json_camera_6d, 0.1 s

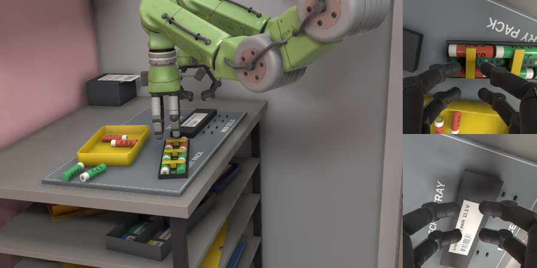R -10 -89 1385, 5 94 32, 100 -5 -2, 19, tips 18 -17 131, 18 18 131, -18 18 131, -18 -18 131. L -74 -9 1179, 5 95 32, 0 32 -95, 22, tips 19 19 146, 18 -19 146, -18 -19 147, -18 19 146. Base. Camera 425, -5 -95 -32
{"right": {"position": [-0.010, -0.089, 1.385], "rotation": [0.002, -0.324, 0.946, 0.999, -0.048, -0.018], "gripper": 0.019, "thumb": [0.018, -0.017, 0.131], "index": [0.018, 0.018, 0.131], "middle": [-0.018, 0.018, 0.131], "ring": [-0.018, -0.018, 0.131]}, "left": {"position": [-0.074, -0.009, 1.179], "rotation": [0.999, -0.050, -0.015, 0.001, 0.321, -0.947], "gripper": 0.022, "thumb": [0.019, 0.019, 0.146], "index": [0.018, -0.019, 0.146], "middle": [-0.018, -0.019, 0.147], "ring": [-0.018, 0.019, 0.146]}, "base": [0.000, 0.000, 0.000]}

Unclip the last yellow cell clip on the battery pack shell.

{"right": {"position": [-0.011, -0.089, 1.386], "rotation": [0.002, -0.324, 0.946, 0.999, -0.049, -0.019], "gripper": 0.019, "thumb": [0.018, -0.018, 0.131], "index": [0.018, 0.018, 0.131], "middle": [-0.018, 0.018, 0.131], "ring": [-0.018, -0.018, 0.131]}, "left": {"position": [-0.073, 0.002, 1.183], "rotation": [0.999, -0.051, -0.016, 0.001, 0.321, -0.947], "gripper": 0.021, "thumb": [0.019, 0.019, 0.146], "index": [0.018, -0.019, 0.147], "middle": [-0.018, -0.018, 0.147], "ring": [-0.018, 0.019, 0.146]}, "base": [0.000, 0.000, 0.000]}
